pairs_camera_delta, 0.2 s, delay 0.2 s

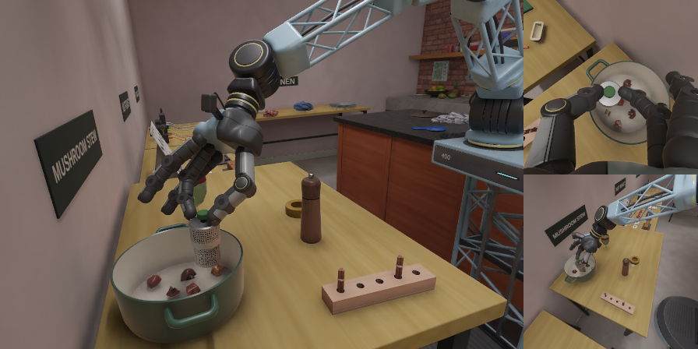R -91 53 484, -29 90 -33, -90 -13 43, 22, tips 0 -23 176, 30 95 176, 0 22 179, -30 94 177. Camera 384, -5 -95 -32

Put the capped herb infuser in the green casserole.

position x=-2 y=+28 z=+11 grip=-15 thumb thumb_x=+0 thumb_y=+21 thumb_z=-9 index index_x=+0 index_y=+0 index_z=+0 middle middle_x=+0 middle_y=-34 middle_z=-17 ring ring_x=+0 ring_y=+0 ring_z=+0
